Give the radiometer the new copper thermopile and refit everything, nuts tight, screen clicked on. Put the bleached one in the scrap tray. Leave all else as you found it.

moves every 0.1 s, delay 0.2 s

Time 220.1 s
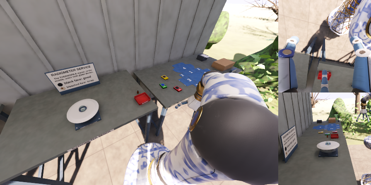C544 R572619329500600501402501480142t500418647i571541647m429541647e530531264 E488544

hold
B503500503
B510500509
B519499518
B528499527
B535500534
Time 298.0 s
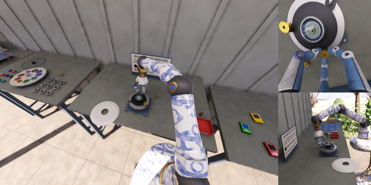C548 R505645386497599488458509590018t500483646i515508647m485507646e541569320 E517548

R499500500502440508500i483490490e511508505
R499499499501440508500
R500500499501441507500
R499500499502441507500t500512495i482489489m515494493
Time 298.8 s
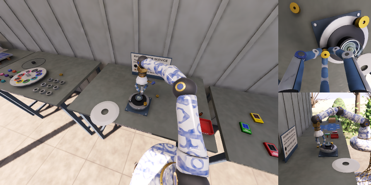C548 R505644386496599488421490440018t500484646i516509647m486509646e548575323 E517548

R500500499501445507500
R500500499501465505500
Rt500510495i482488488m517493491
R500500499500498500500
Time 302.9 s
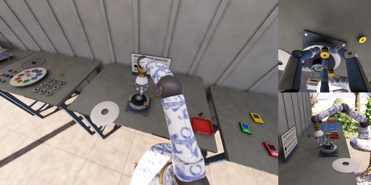C548 R504645386497599488586497449031t500477646i521511647m480512647e530566317 E517548

R501500500501457505500t500501499i498499499m501499499
R501500499502446506500t500505497i493495496m507496496
R500500499502442507500t500511495i488492493m513494493
R501500500501440508500t500514493i484490490m517492491e514504505
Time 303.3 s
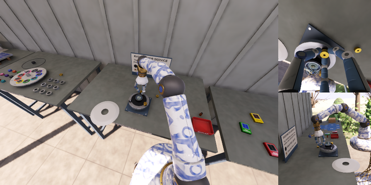C548 R504644386496599488598501480021t500482647i516509648m483509647e531566317 E517548

R501500500501440508500i484491491
R501499500501441508500m515492492
R500499500502441507500i485493492
R501499500502440508500
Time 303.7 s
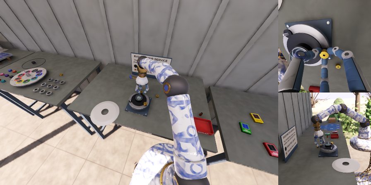C548 R504645386496599488578510562018t500483647i515508646m485509646e536567319 E517548

R501499500501441508500
R501500500501441507500
R501500500502441508500e512506504
R500499500502440508500t500514493i484492491m513493494
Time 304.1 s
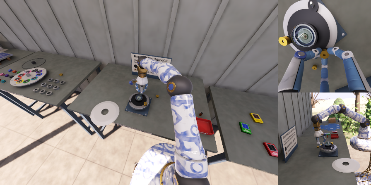C548 R504645386496599488501512599018t500483646i515508646m485508645e540569320 E517548

R500500501501441507500
R500500501501441507500
R500500501501441508500
R500500500501441508500e511509505
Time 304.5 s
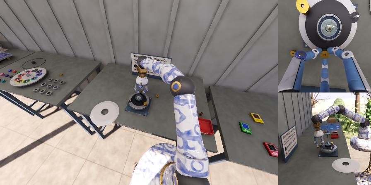C548 R504644386497599489416504554018t500483646i516508647m486509645e544571322 E517548

R499500500502440508500t500512494i482492490m512491494
R499500500501441508500
R499500500501440507500
R499501500501440507500m513490492
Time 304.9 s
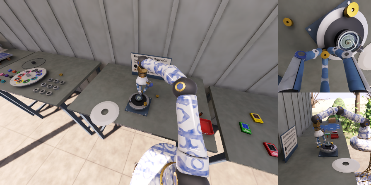C548 R505644386496599489405493469018t500484646i516508647m486510645e548574323 E517548

R499499500502440508500
R499498500501444508500
R499498499501466504500
hold
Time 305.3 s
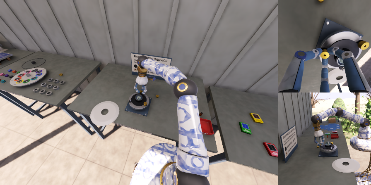C548 R505644386497599488456488411018t500484646i515508646m485509646e551577325 E517548

R500499499500498500500
hold
hold
R499498499
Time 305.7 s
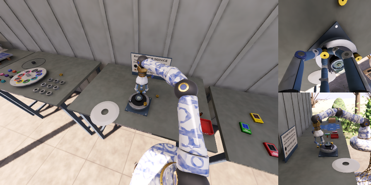C548 R505644386497599489496489401018t500484646i515508646m484509646e551578325 E517548

R499497500
R500495500
R500493499e502501500
R500490499
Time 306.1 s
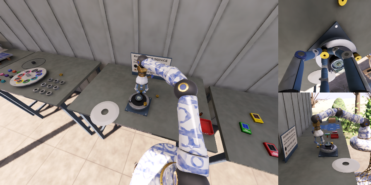C548 R504643386497599488497488401018t500484646i514508646m484509646e551578325 E517548

R502489499500503500500t500511495i486493492m513492493
R510488497500516498500t500508497i490495494m511494495
R521489494501531496500
R530494491501541495500t500509496i489494494
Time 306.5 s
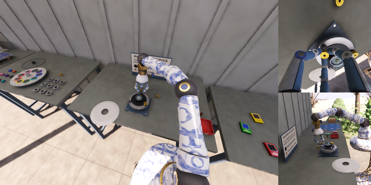C548 R505640385497599488495488401018t500484646i514508646m484509646e552577325 E517548

R535500489501546495500t500511495i487493493m513492493
R536504489501547495500t500512494i486492492m515491492
R536507489501548495500i485492492m516491492
R534510489501548496500t500512494e517483482
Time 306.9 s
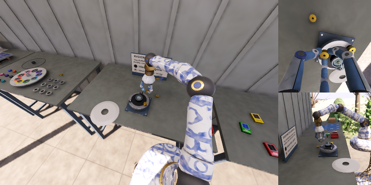C548 R518638381498600492435492425019t500484646i514508646m484509646e560568318 E517548

R534512489501547497500
R533515490502548497500
R530519491502548496500
R525524492501547497500
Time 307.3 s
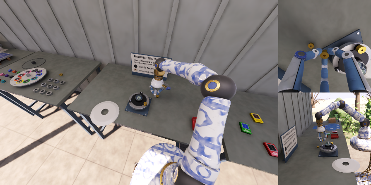C548 R533643377498600496401497486018t500484646i514508646m484509646e567560309 E517548

R521527493502546498500
R515528495502542498500
R508524497502534499500
R503519499501520500500
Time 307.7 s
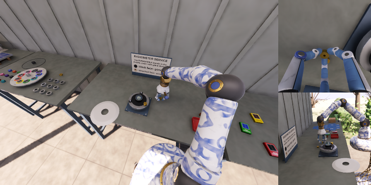C548 R543652374499600498412500547018t500484646i514508646m484509646e568556305 E517548

R501513499
R499508500t499510496i488493494m514492493
R499505500t499508496i490495495m511493494
R500502500
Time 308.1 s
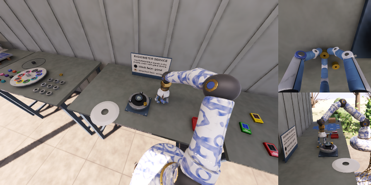C548 R545661373499600500431500573018t500484646i514508646m484509646e567557307 E517548

Rt499508496
hold
hold
Rt500504499i495497498m506497498
Rt500501500i499500500m501500500
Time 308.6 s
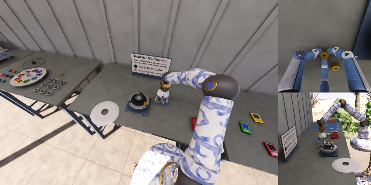C548 R545662373499600500431500572019t500483646i514508646m484509646e567557307 E517548

Rt500499500i501500500m499500500
Rt500498500i501501500m498501500
Rt500498499i502501499
Rt500497500m498501500
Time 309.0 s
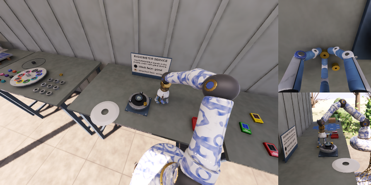C548 R545662373499600500431500572022t500482646i516509647m483510646e567557307 E517548

Rt500492500i507504500m493504500
R500500500m494503500
Rt500494500i506504501
hold
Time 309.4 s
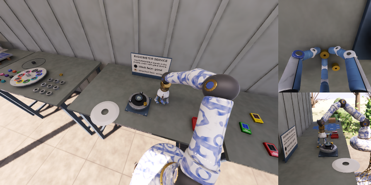C548 R545662373499600500431500572031t500477646i520511646m479512646e567557307 E517548

hold
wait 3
R500498500
R500496500
R500493500
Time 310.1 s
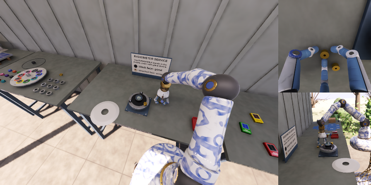C548 R545662373499600500431500572039t500473646i524514647m476513646e567557307 E517548

R500489500
R500485499500508500500
R499483499500523500500
R496481498501537500500e491489490
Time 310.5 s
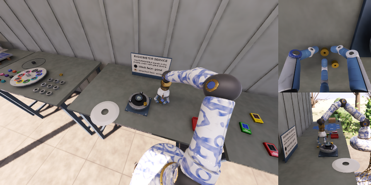C548 R545659373499600500432500573039t500473646i524514647m476513646e566556306 E517548

R493479497501546501500
R489478494501550502500
R486480493500551502500
R484483491500551502500
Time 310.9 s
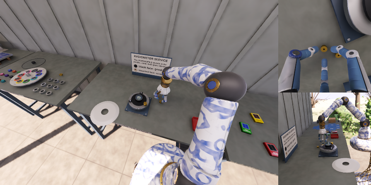C548 R543650372498600502483498599039t500473646i524514647m476513646e562551302 E517548

R482485490500552503500
R480486490500552503500
R479489490499552503500
R479491490499551503500
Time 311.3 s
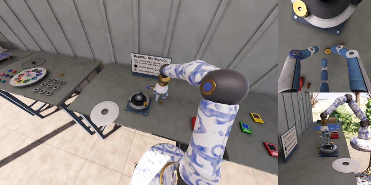C548 R536643369497600504548498587039t500473646i524514647m476513646e554544296 E517548

R479492489499551504500
R478493488499552504500
R478495488498551504500
R477496489498551504500
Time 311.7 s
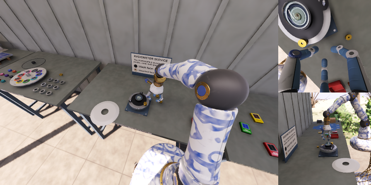C548 R526639364494600506598504519039t500473646i524514647m476513646e546540290 E517548

R477498489498552505500
R480501490498547505500
R483503491498540504500
R488504493498531503500
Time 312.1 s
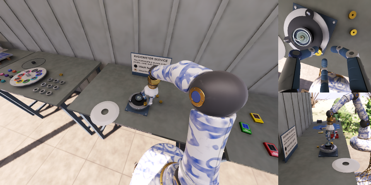C548 R516638359492599508583511446039t500473646i524514647m476513646e540538285 E517548

R493504496499521502500
R497503499499511501500
hold
R500501500500501500500
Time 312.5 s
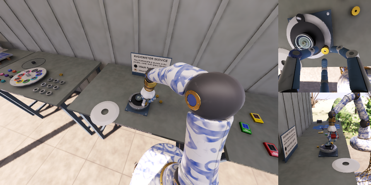C548 R511639357492599509555512417039t500473646i524514647m476513646e536537283 E517548

R501500500
hold
hold
R500507500t500502500i497498500m502499500e503501504
R500513499t500508500i493496500m507496500
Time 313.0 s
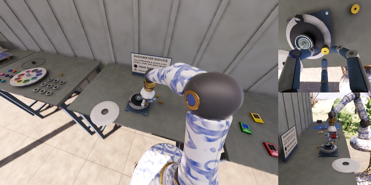C548 R511640357492599509553512416039t500473646i524514647m476513646e536537283 E517548

R500512500t500511500i489494500m510495500
R500508500t500511500i490494500m510495500
R500504500500496500500t500502499i496498498m504498498
R500501499501491500500t500507496i490494494m510494494
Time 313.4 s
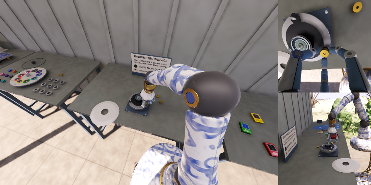C548 R511644357492599509553512416027t500479646i519511647m480511647e537538285 E517548

R500501499502481499500t500514492i482489488m519490488
R500500500502471497500t500518490i478487485m523488486
R500499500503458496500t500517491m522490487
R500499500504446496500i479487486
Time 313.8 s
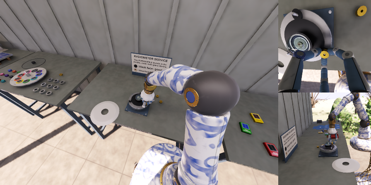C548 R511645357491599509565513425019t500482646i514509646m484507645e537538286 E517548

R501499500505442496500
R501499500505440496500m522491488
R501499500505440495500m522492488
R500499500505440495500
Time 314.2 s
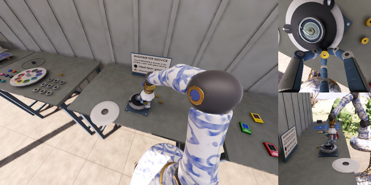C548 R511645357492599508597510478018t500483645i514509646m484507645e540539287 E517548

R500499500505440495500e514502504
R501499500505441496500
R501500501505440496500i478485485
R500500501505440496500
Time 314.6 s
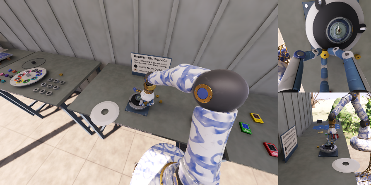C548 R511645356492599508571500570018t500484645i515509646m485507645e545540289 E517548

R500499501505441496500
R500500501506441495500
R500500501506441495500
R500500501505440496500e518506507
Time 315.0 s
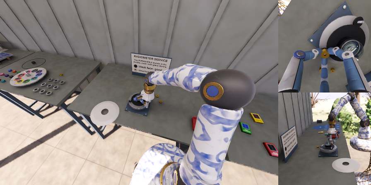C548 R511645356491599508489491599018t500484644i515509646m485508645e551541291 E517548

R500500501505440496500
R500500501505440495500t500514493i477485484m522491487
R499500500505441495500
R499500500505441496500
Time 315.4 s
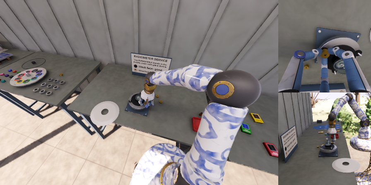C548 R511645357491599509416488553018t500484644i515509646m485508645e557543293 E517548

R500500500505441496500e521513509
R500500500505440495500
R500500500505440495500
R500500500505440496500i479484485m523492486
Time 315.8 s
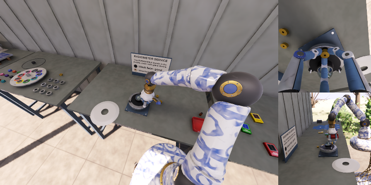C548 R511645357492599508403494478018t500484644i514509646m485508646e565547296 E517548

R500500500505440496500
R500500500505446496500e519517510
R500500500504465498500
R500501500501487500500
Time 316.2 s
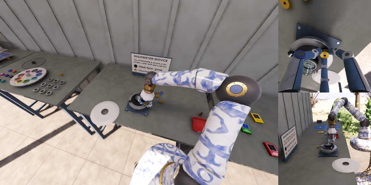C548 R511645357492599508466505406018t500483645i514509645m484508646e573554300 E517548

R500500500500498500500
Rt500513494i482487488m520495489
Rt500510495i486490491m516495492
R500500500500502500500t500504499i495496498m506498498
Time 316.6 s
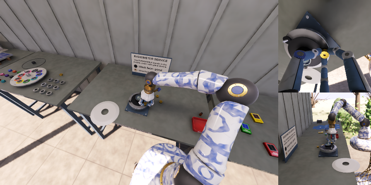C548 R511645357491599508497508400018t500483645i514508645m485508645e577557302 E517548

R501499500500506501500t500499500i500500501m499500500
R501498500499517502500t500499500i501500500
R501498500498529502500t500498499i501501499m499501499
R500497500497542503500i501501499m499500499
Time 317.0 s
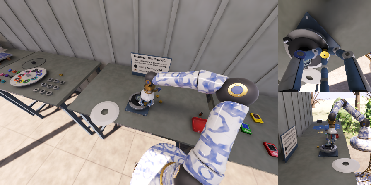C548 R511645357492599509495508400019t500482646i515509646m484508646e576557302 E517548

R500496500496553505500i501501500
R500497500495558505500i500501500
R500498500495559505500
R500498500495559505500t500499501i502501500m499501500
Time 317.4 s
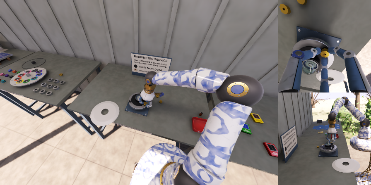C548 R511644357492599509447503415024t500480645i517509646m482510646e571551298 E517548

R500499500495559505500e483490492
R500500500495559505500
R500500500495559505500t500499501i501501501m499501501
R500499500495559505500t500498501i501501501m499501501
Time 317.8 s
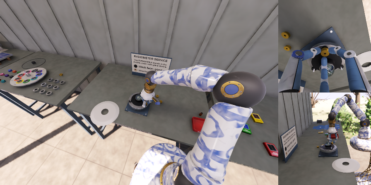C548 R511643357491599509401492488026t500480645i518510646m481509646e562545294 E517548

R500499500495559505500
R500500500495560505500m500501500
R500500500495558504500t500499500m500501500
R500499500495559504500e489497496
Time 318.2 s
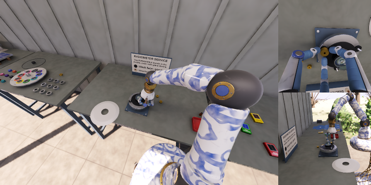C548 R511643357491599509430487570029t500478646i520511647m480511646e554541291 E517548

R500500500495559505500
R500500500495559505500
R500500499495559505500
R500501499495559505500
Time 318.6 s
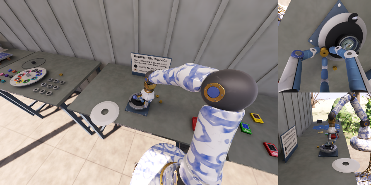C548 R511643357492599509511492599030t500477647i520512647m480511646e549540289 E517548

R500502500495560505500
R500502500495559504500
R500502500495558504500
R500502500496559504500
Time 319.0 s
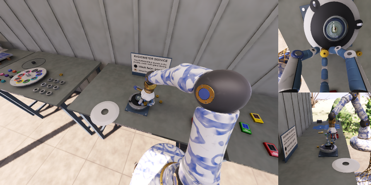C548 R511644357491599508590504544030t500477647i520511647m480512646e544539287 E517548

R500502500496556504500
R500501500497534503500
R500500500499513501500
hold
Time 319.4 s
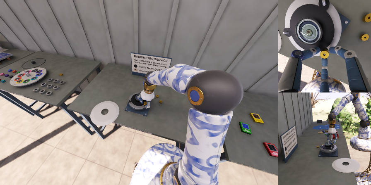C548 R511645357492599509591511461030t500477647i520511647m480512646e539539287 E517548

hold
R500500500500497500500t500503500i498499500m502499500
R501500500501493500500t500508500i496497500m507496500
R501500500502483499500m509495500
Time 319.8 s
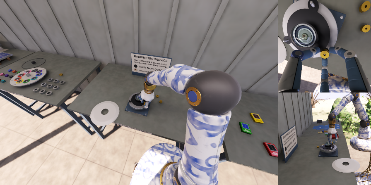C548 R511645357492599509586512450030t500477647i520511647m480512646e538539286 E517548

R500500499502472497500i495497500m504498500
R500500500503458496500t500499500i495498500m500500499e510501504
R500500500504447496500t500504498i496498498m505497497
R501500500505442496500t500509496i491494495m512494495
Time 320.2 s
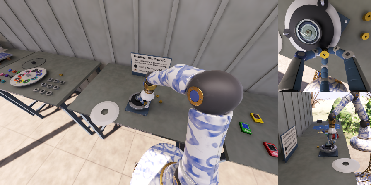C548 R511645357492599509596511473021t500482647i517509647m484509648e539539287 E517548

R500500499505441495500t500515493i486491491m518491491
R500500500505440495500t500516493i485490491m518490491
R501500500505440495500
R501499500505441495500t500514494
